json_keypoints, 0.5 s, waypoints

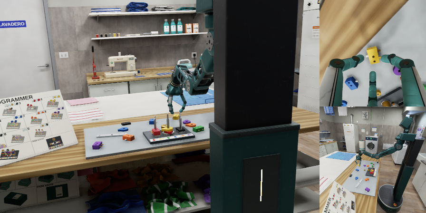R 692 32 64, 0 0 -100, -95 -32 0, 49, tips 0 -33 153, 28 16 152, -28 16 152. Base. Camera -853 415 473, 96 -18 -23, -20 -98 -5
{"arm": {"points": [692.1, 32.1, 183.6, 725.0, 43.5, 63.8, 659.9, 21.2, 63.5], "thumb": [0.0, -33.1, 152.6], "index": [27.9, 16.1, 152.3], "middle": [-28.4, 16.4, 152.4]}, "base": [0.0, 0.0, 0.000]}

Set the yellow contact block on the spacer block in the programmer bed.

{"arm": {"points": [691.4, 31.3, 162.9, 724.5, 42.8, 43.0, 658.9, 20.3, 42.8], "thumb": [0.0, -33.3, 152.7], "index": [28.0, 16.6, 152.4], "middle": [-29.0, 16.6, 152.6]}}
